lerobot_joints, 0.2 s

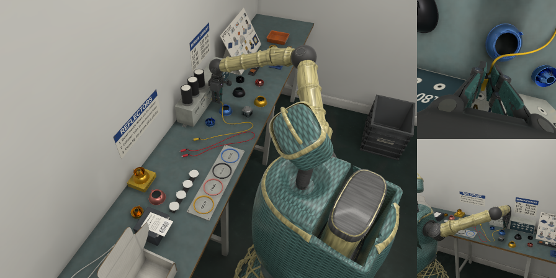R joints 128 52 32 85 -63 -67 4, 803 -528 60, 2 0 -100, -21 98 -1, 11. Torso joints 524. Base. Camera -127 686 1322, 44 -53 -72, -79 -61 -5
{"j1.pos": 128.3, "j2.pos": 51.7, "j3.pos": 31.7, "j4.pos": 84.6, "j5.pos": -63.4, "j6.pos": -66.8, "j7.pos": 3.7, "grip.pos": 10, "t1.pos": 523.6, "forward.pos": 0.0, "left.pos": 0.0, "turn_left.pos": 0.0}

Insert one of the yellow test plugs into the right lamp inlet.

{"j1.pos": 126.9, "j2.pos": 51.0, "j3.pos": 33.0, "j4.pos": 83.2, "j5.pos": -63.3, "j6.pos": -66.8, "j7.pos": 3.5, "grip.pos": 0, "t1.pos": 524.5, "forward.pos": 0.0, "left.pos": 0.0, "turn_left.pos": 0.0}
